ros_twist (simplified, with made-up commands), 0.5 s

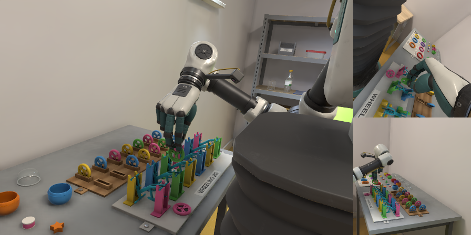R 332 -137 141, 2 5 -100, 0 100 5, 2, tips 15 38 124, 24 55 126, 7 55 125, -10 43 56, -22 42 51. Base. Camera 93 383 359, 41 -87 -26, -89 -45 10

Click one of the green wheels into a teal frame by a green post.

twist: {linear: {x: -0.014, y: -0.006, z: -0.001}, angular: {x: 0.01, y: 0.01, z: 0.02}}
gripper: {position: 0.000}
thumb: {thumb_x: 0.000, thumb_y: 0.000, thumb_z: 0.000}
index: {index_x: 0.000, index_y: 0.000, index_z: 0.000}
middle: {middle_x: 0.000, middle_y: 0.000, middle_z: 0.000}
ring: {ring_x: 0.000, ring_y: 0.000, ring_z: 0.000}
little: {little_x: 0.000, little_y: 0.000, little_z: 0.000}
cmd_vel: {linear: {x: 0.000, y: 0.000}, angular: {z: 0.000}}
